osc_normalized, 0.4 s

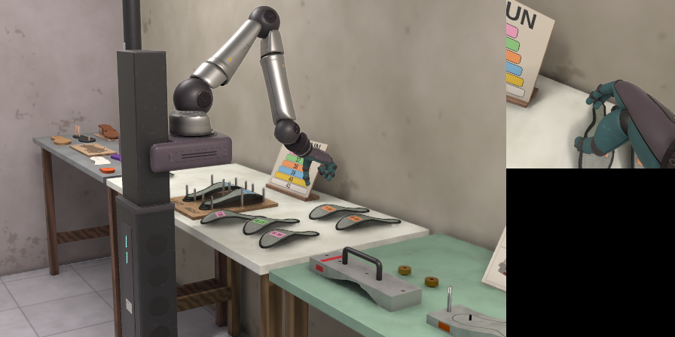R 488 -32 113, 20 22 -96, 98 -11 18, 58, tips 15 10 125, 24 83 126, 6 83 126, -10 41 66, -21 39 59. Base. Camera -782 -1775 601, 50 84 -21, 86 -51 0

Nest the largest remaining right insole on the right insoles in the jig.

[0.162, -0.370, -0.041, -0.106, 0.043, 0.438, -0.22, 0.000, 0.000, 0.000, 0.000, 0.000, 0.000, 0.000, 0.000, 0.000, 0.000, 0.000, 0.000, 0.000, 0.000, 0.000, 0.000, 0.000, 0.000]
